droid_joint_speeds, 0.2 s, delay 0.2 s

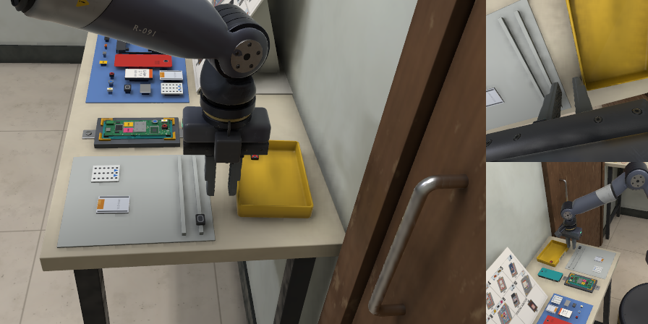R joints 33 45 71 0 65 111, 503 -284 40, 0 0 -100, 60 -80 0, 20. Torso joints 462. Base. Camera 29 -555 531, 69 35 -63, 51 -86 8

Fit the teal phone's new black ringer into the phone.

[0.07, -0.06, 0.16, -0.01, -0.08, -0.10, 0.82, 0.000, 0.000, 0.000, 0.00]
